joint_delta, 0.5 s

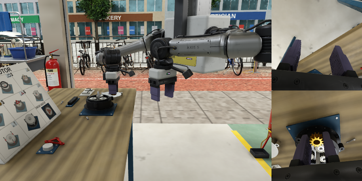R joints 69 35 -77 117 75 -98 117, 440 -113 110, 0 0 -100, 62 79 0, 26. L joints 94 57 -97 128 90 -86 -14, 407 235 169, 0 0 -100, 100 9 0, 60. Torso joints 335. Base. Camera 880 806 399, -51 -82 -27, -85 53 -1

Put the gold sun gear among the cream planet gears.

R525554527413529506329474 B500500500
